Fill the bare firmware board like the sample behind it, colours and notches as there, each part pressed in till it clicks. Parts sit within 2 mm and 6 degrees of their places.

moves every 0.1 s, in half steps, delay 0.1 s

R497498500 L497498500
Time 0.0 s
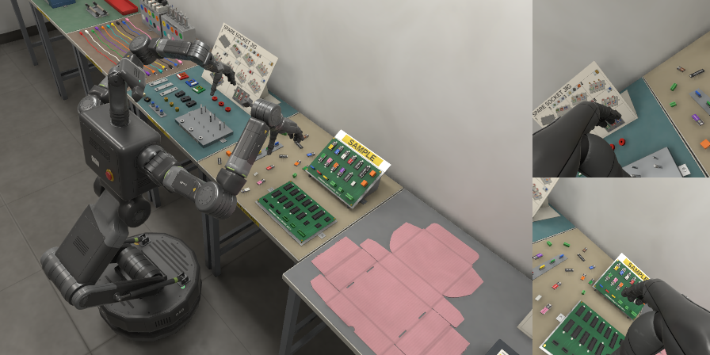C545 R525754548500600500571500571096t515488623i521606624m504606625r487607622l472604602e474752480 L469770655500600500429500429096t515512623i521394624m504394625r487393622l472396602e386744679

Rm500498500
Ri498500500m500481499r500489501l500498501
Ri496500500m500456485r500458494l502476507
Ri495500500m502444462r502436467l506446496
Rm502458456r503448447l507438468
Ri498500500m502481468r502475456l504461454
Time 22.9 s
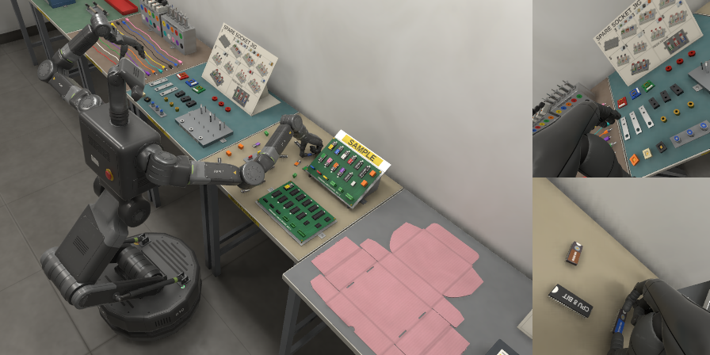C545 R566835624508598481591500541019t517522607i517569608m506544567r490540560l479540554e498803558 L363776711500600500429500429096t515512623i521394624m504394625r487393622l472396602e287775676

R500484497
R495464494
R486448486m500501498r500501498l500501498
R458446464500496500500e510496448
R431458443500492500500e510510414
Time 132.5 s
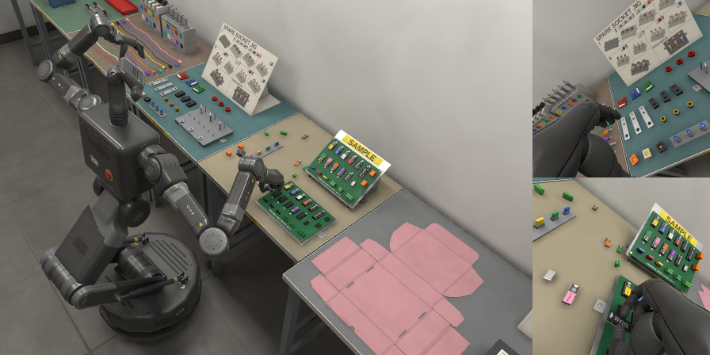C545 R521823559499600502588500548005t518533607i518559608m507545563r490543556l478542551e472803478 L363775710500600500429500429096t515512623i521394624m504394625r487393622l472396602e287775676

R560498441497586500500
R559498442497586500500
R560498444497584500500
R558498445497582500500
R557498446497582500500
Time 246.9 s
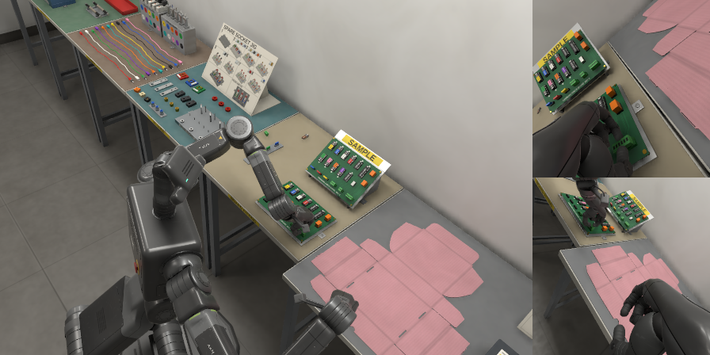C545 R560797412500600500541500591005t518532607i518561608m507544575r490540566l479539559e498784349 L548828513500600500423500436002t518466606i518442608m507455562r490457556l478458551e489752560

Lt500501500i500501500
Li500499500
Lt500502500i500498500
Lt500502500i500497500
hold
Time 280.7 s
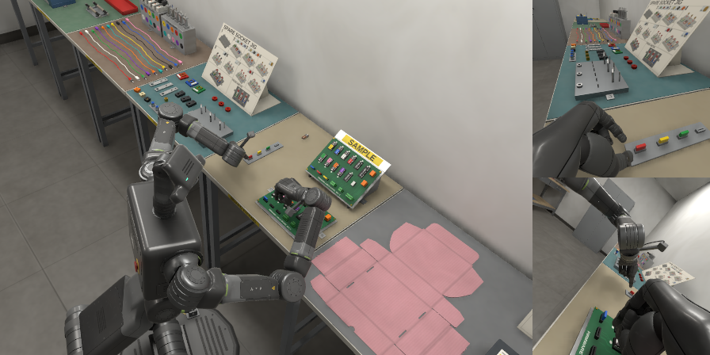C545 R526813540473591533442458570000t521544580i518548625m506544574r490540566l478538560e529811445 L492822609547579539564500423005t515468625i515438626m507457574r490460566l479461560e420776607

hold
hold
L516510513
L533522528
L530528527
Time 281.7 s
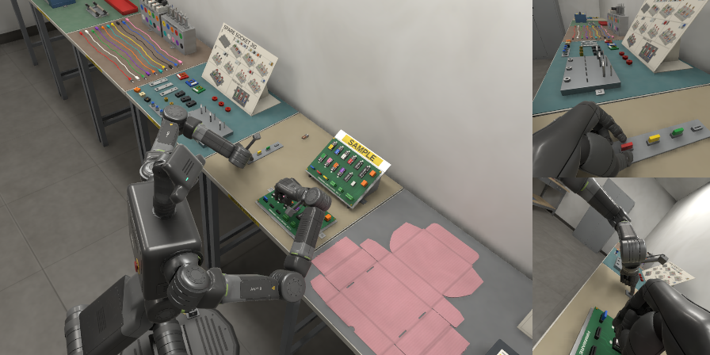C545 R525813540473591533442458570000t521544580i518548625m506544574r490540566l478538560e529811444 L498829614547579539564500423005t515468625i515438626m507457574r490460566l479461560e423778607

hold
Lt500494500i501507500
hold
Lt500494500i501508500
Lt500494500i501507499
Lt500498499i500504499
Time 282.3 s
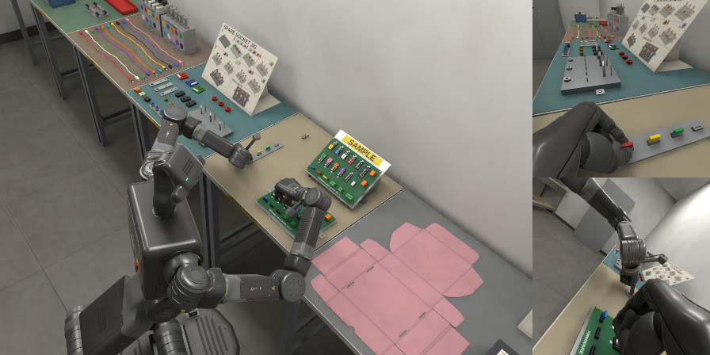C545 R526813540473591533442458570000t521544580i518548625m506544574r490540566l478538560e529811444 L498829614547579539564500423000t515463625i516445627m507457574r490460566l479461560e423778607

Lt501493497i501508497m500500499r500500499l500500499
Lt501489495i502511495m500500497r500500497l500500497
Lt502485495i502510496
Li502508497m500500497r500500497
Lt501486496i501507497m500500497r500500497l501500498
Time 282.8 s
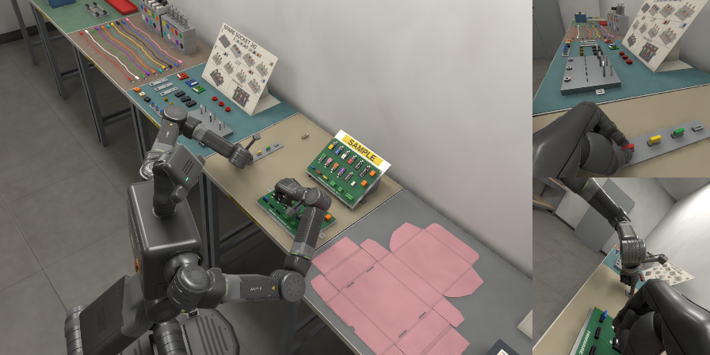C545 R526813540473591533442458570000t521544580i518548625m506544574r490540566l478538560e529811444 L498829614547579539564500423000t515464625i517449625m507457572r490460563l479461557e423778607

Li501507497m500500497r500500497l501499498
hold
Li501507497m500500497r500500497l500500498
L499494498
L499488498t502487496i501506498m500500497r500499497l500500498
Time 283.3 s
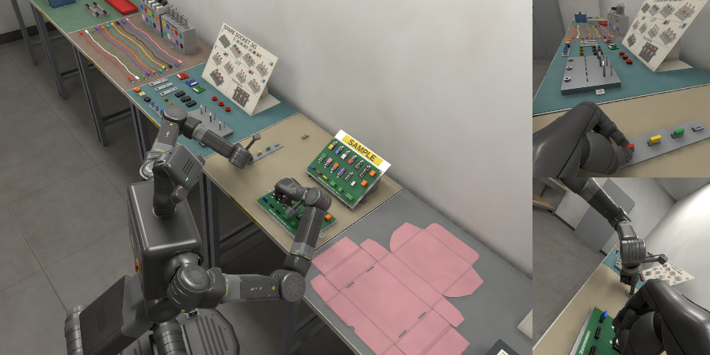C545 R526813540473591533442458570000t521544580i518548625m506544574r490540566l478538560e529811444 L498829614547579539564500423000t515464625i517449625m507457567r491460560l479460554e423778607

L501476494500502500500i501505498m500500497l500499498
L504458489500506500500t502488496
L511452476500516500500m500499498r499499499
L526458453500536500500i501504498r499499499l500499499
L539474430500552500500m500499499
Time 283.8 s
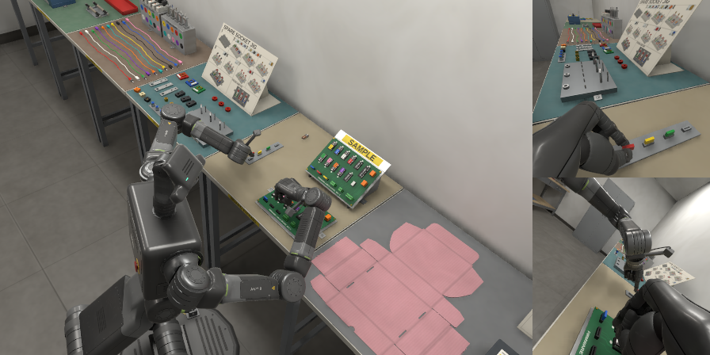C545 R526813540473591533442458570000t521544580i518548625m506544574r490540566l478538560e529811444 L500821611550579535557500418000t515464625i517449625m507456564r490459557l479459552e422777607

L544486418502562499500r500499499e491494502
L543494413500564500500i500504498r500498499e491494502
L540496413499564498500e490496500
L538498410499564498500e493498501
Re504496499 L532498407500566500500e490500500
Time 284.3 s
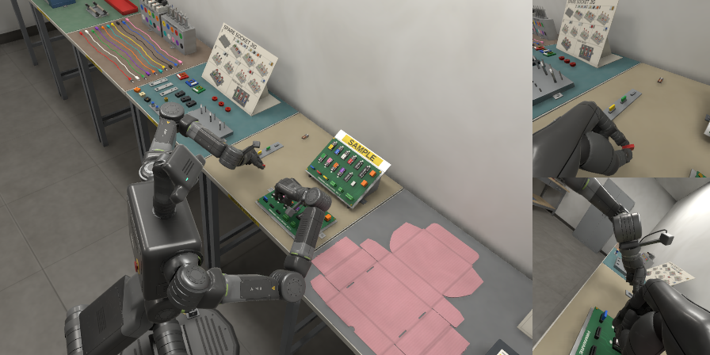C545 R526813540473591533442458570000t521544580i518548625m506544574r490540566l478538560e530811445 L512819587562579501501500400000t515464625i517449625m507455563r490457556l478458551e421775607

L530498404500566500500e491504502
L527496403499566498500e494500499
L523498404499564498500e502496499
L520498404500562500500
L518500408500558500500
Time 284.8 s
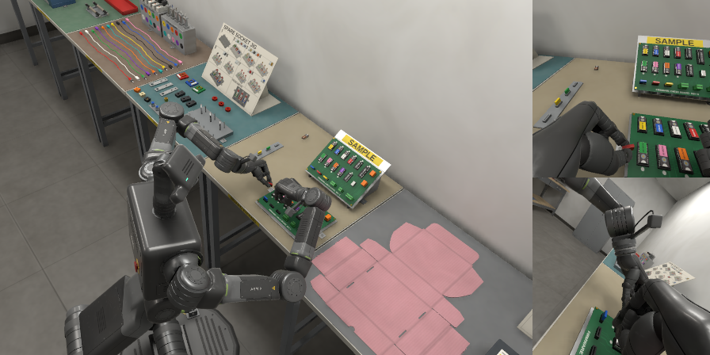C545 R526813540473591533442458570000t521544580i518548625m506544574r490540566l478538560e530810444 L519819564554579471452500412000t515464625i517449625m507455563r490457556l478458551e421775607

L514502419499550498500
L510506436499540498500
L504512458500526500500
L501516476500514500500
hold
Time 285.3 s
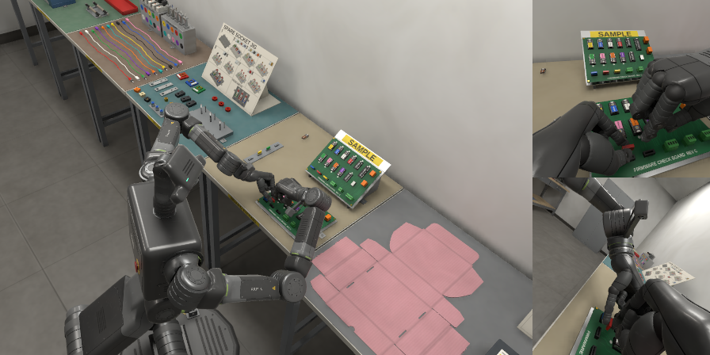C545 R526813540473591533442458570000t521544580i518548625m506544574r490540566l478538560e530810444 L521821547540579454424500434000t515464625i517449625m507455563r490457556l478458551e426776607

hold
hold
R493510503 L495500497500496500500
R489522512 L493504495500492500500
R487528513 L493504495500492500500
R490524510 L497504497
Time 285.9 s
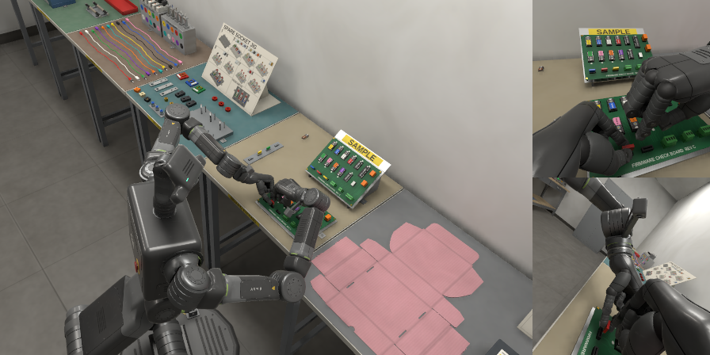C545 R524816542473591532442458570000t521544580i518548625m506544574r490540566l478538560e529812445 L521823547541579454425500433000t515464625i517449625m507455563r490457556l478458551e427777607

R493520503 L499502498
R494516502
R497512500 L499500498
R499512498
R499516498 L500502497
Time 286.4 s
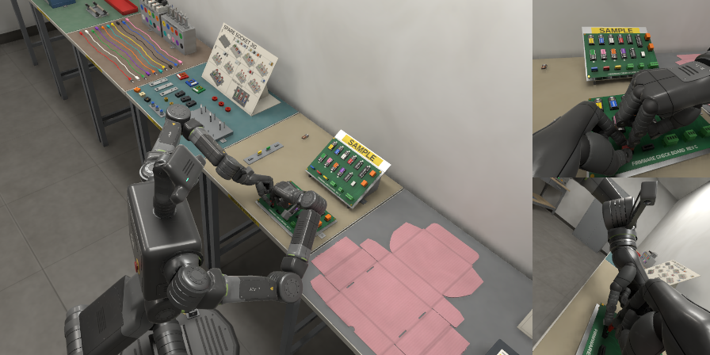C545 R523821543473591533442458570000t521544580i518548624m506544574r490540566l478538560e527815446 L520824547542579455427500432000t515464625i517449625m507455563r490457556l478458551e427777607

R499524498i499500500 L500502497
R499534498 L500504497
R499544498 L500504497
R502542499
Lt503488496i501505498
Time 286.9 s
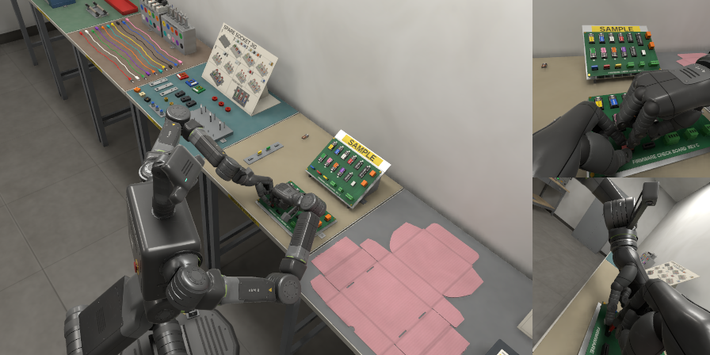C545 R523823543473590534442456569000t521544580i517548625m506544574r490540566l478538560e527816445 L520826547542579455427500432000t515463625i516448626m507455563r490457556l478458551e427778607

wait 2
L501500502500500500500
hold
Ri500498499
hold
R497530503i500497499 L502498499t501493498i500503499
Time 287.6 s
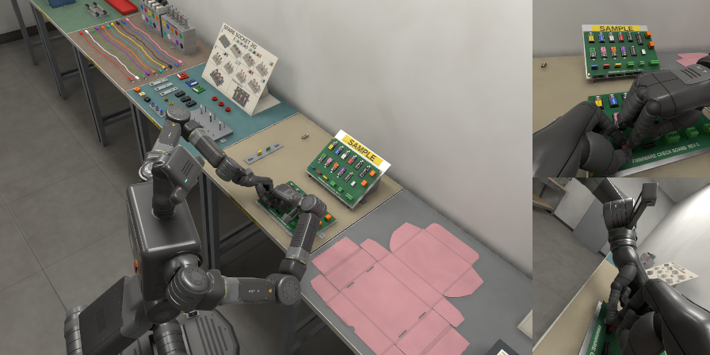C545 R523823543472590535442456569000t521544580i517549625m506544574r490540566l478538560e527816445 L520826546542579455427500432000t515463625i517448626m507455563r490457556l478458551e427778607

R497518503 Lt500499500i500501500
R499504498 L498494501t500501500i500499500
R505490491i500497499 L494486505t500501500i500498501
R512478480i500497499 L490476513500498500500t501502500i500498501
R519468472i500497499 L490470526500488500500t500502500i499496501
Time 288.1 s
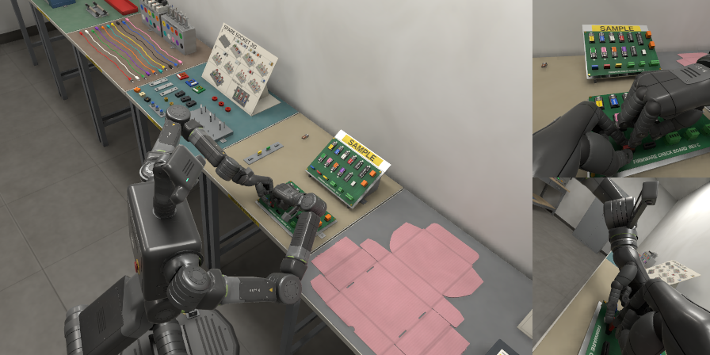C545 R523823543473590533442457570000t521544580i517548625m506544574r490540566l478538560e527816445 L520825547542579455427500432000t515466625i517447626m507455563r490457556l478458551e426778607

R522468467i500501500 L491474543500472500500t500506499i498491500m500501503r500502502l500501502
R525468464 L489486568500456500500t500504499i499492499m500501507r500501504l501502503
R525470464 L488494590500442500500t500501500r500503504l500502505
R522476470 L484498601500436500500t500498500m500500503r500501506l500500504e489500499
R514482479i500502501 L482498605502432499500i500499500m500500502r500501503l500501502e496494501
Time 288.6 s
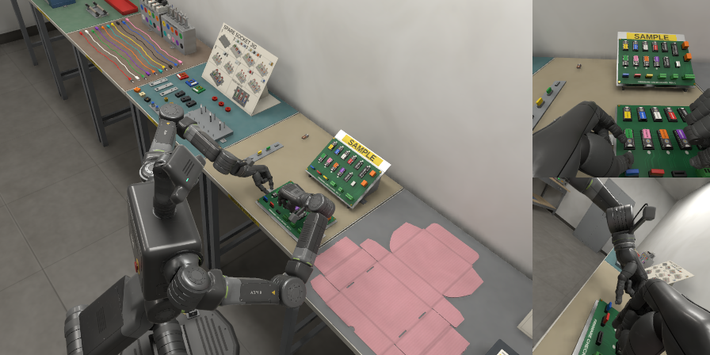C545 R529815535473591533442458570000t521544580i518546624m506544574r490540566l478538560e530812441 L518820562553579468448499414008t515470624i516439625m507456569r490459559l479460554e421777607

R507490489 L478498603503432500500m500500502r500500502l500500502
L477498601501430502500r500500502
R500498497 L473498600500430500500m499500502l501500502
L469500598500430500500m499500502r500500502
L464500596501430502500m500500502r500500502
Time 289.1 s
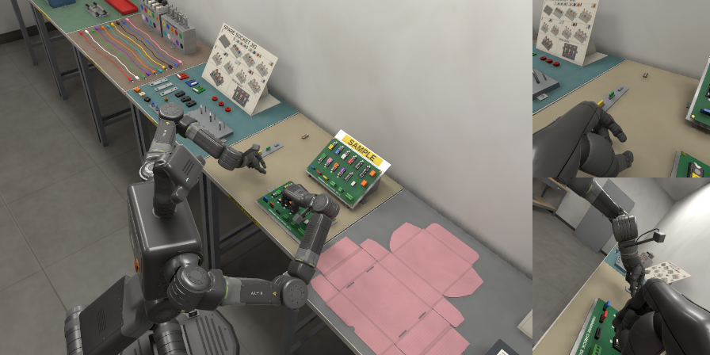C545 R531813533473591533442458570000t521544580i518547624m506544574r490540566l478538560e531811439 L512820590562579503506499400006t515468624i516438625m507456572r490460564l478460558e421777607

L465498590501432502500m500500502l500500501e520496499
L466498579501440502500e517494499
L474500563501452502500
L480506542500466500500
L489510524502480499500
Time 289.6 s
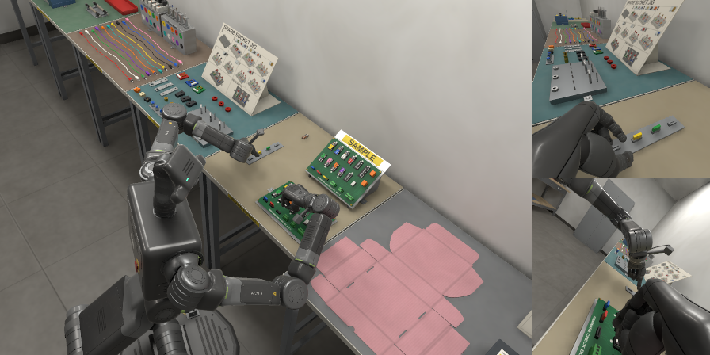C545 R532813533473591533442458570000t521544580i518547624m506544574r490540566l478538560e531811439 L503821613551579535556500417006t515468624i516438625m506457574r490460566l478461559e424776607

L495506509
L497500500500498500500
hold
hold
L517510515
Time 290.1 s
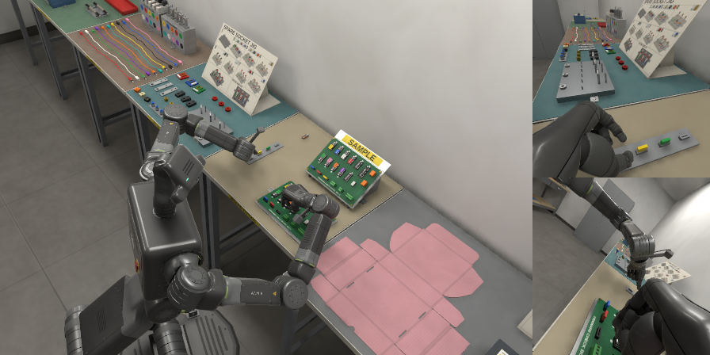C545 R531813533473591533442458570000t521544580i518547624m506544574r490540566l478538560e531811439 L502822616548579539564500423006t515468624i516438625m506457574r490460566l478461559e425777607

L533522528
L531528526
L520526515
L507518505
L500508500
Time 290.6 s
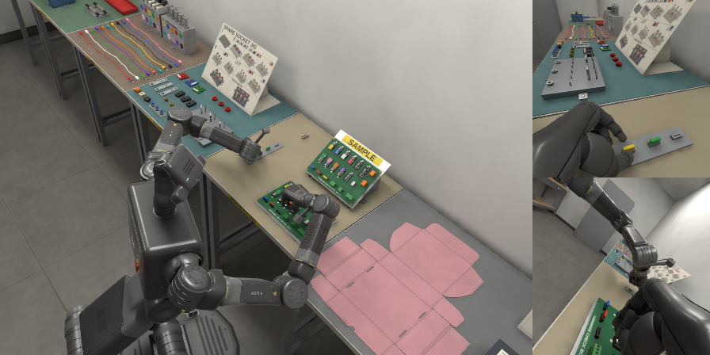C545 R532814533473591533442458570000t521544580i518547624m506544574r490540566l478538560e531811439 L508828622547579539564500423006t515468624i516438625m506457574r490460566l478461559e429779607

L499502498
hold
hold
Lt500497500i500503500
Lt500495500i500505500
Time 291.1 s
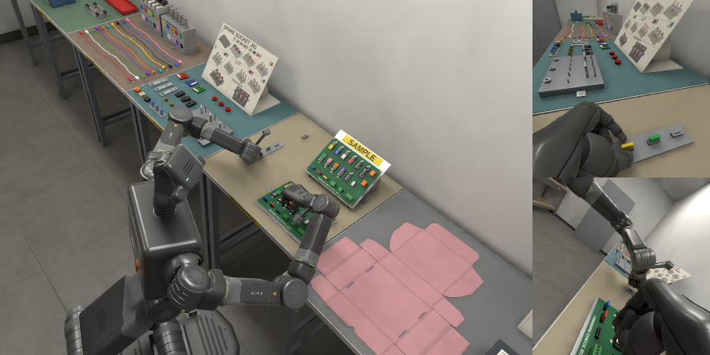C545 R532813533473591533442458570000t521544580i518547624m506544574r490540566l478538560e531811439 L508829622548579539564500423006t515468624i516438625m506457574r490460566l478461559e429780607

Li500505500
Lt500495500i501505500
Lt500496500i501505500
Lt500496500i501505500
Lt500498499i500502499
